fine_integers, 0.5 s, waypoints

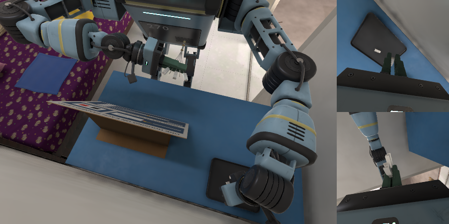R 386 95 280, 4 98 -20, -2 -20 -98, 1. L 688 317 114, 1 1 -100, 45 -89 0, 10. Base. Camera 738 126 699, -42 -9 -90, -21 98 0
38649,9535,28030,-17747,452,-254,129,68832,31700,11424,-30495,-7228,-239,1005,0,0,0

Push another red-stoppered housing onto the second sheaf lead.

38637,9534,28034,-17747,453,-259,14,63818,25046,23411,-31607,-4511,-56,4,0,-9,0
